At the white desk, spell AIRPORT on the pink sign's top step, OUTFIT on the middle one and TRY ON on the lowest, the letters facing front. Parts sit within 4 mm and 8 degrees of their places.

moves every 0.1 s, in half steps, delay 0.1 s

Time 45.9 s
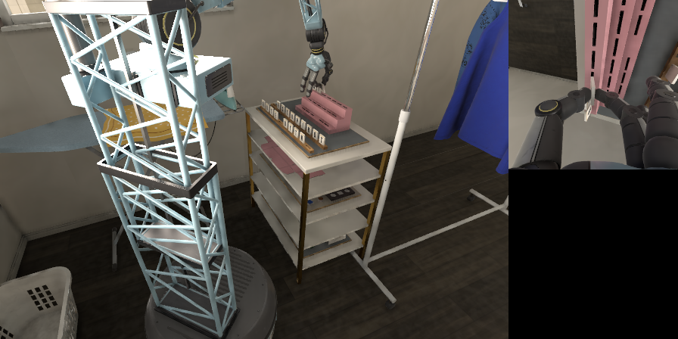C534 R585625633522595524412529464001t500486675i530599675m500510678r470598675e529479543

R507506504
hold
hold
hold
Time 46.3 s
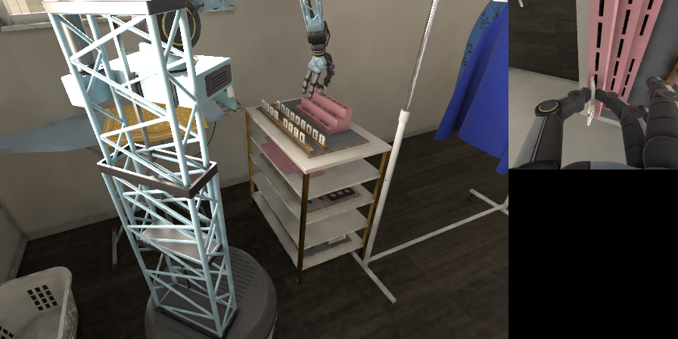C534 R587627634522595524412530464001t500486675i530599675m500510678r470598675e531482543

R497500500
R496500498
R494502497
R493504496
R495508494
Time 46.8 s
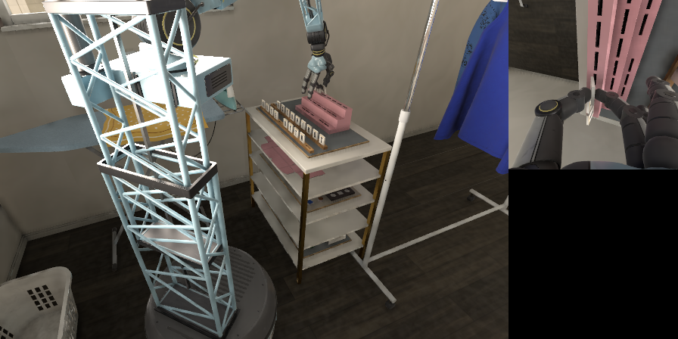C534 R586627634522595524412530464001t500486675i530599675m500510678r470598675e530482544

R495508494
R499508490498500504500
R506506492495500510500
R514508503484502512500
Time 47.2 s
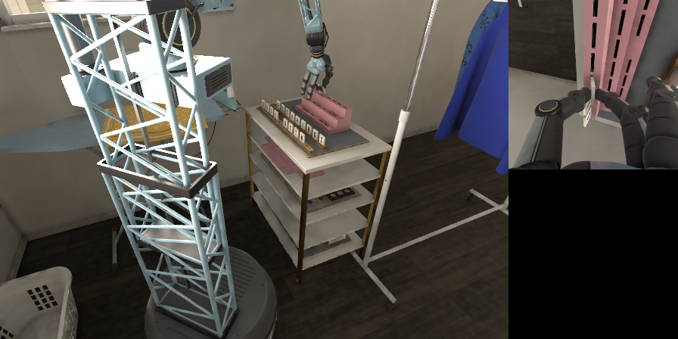C534 R585628633522595524412529464001t500486675i530599675m500510678r470598675e531482543

R514508517474506513500t500505498m500492496r500499500
R502508517478504509500t500502499m500497499
R497504506t500499500m500501500r500501500
R496500496r500501500
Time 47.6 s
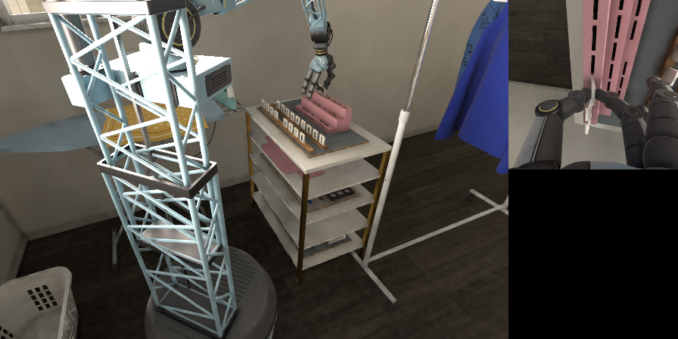C534 R587630634514598511409517463001t500486675i530599675m500511678r470597676e533492545

R499500496t500499500m500501500
R497502500t500499500m500501500
Rt500499500m500502500
Rt500499500
